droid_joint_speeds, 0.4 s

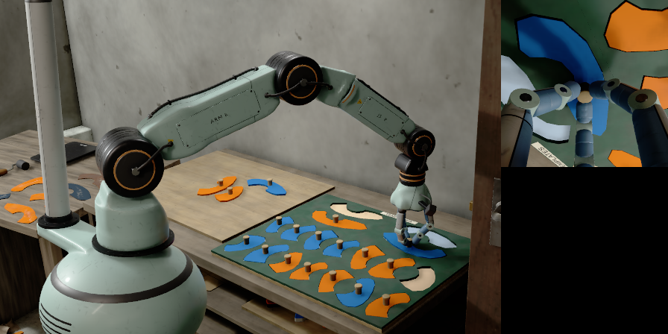R joints 25 62 63 4 52 -149, 579 -267 40, 0 2 -100, -52 85 2, 11, tips 0 -13 146, 12 7 146, -12 6 146. Torso joints 313. Base. Camera -707 -1081 817, 64 68 -36, 71 -70 -6

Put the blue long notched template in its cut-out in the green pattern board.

[0.00, 0.02, -0.01, 0.00, -0.01, 0.00, 0.89, 0.000, -0.032, 0.013, 0.034, 0.018, 0.017, -0.036, 0.020, 0.018, 0.000, 0.000, 0.000, 0.000]
